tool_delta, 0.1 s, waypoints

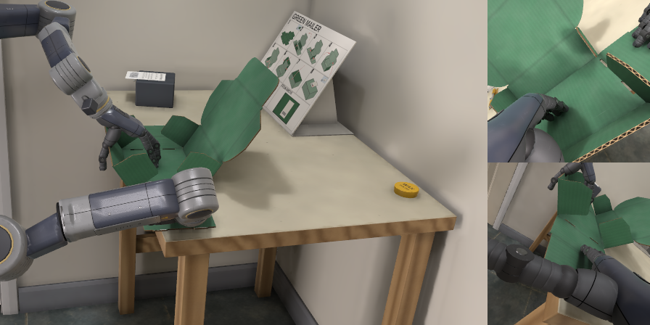R -66 620 1006, -1 99 16, -12 -16 98, 96, tips 122 2 32, 27 145 96, 5 156 98, -18 147 96, -40 122 85. L -205 575 1259, 3 100 0, -95 3 -31, 96, tips 14 8 122, 21 -106 124, 4 -109 125, -12 -107 122, -28 -103 103. Base. Camera 1389, 4 40 92, 100 -9 0

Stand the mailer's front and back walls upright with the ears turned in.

R497495508507502497500t500499500i499496503m500489512r501498501l499500500 L507511508495500497489t504500500i500500501m501518503r499499500l500498499 B500500500
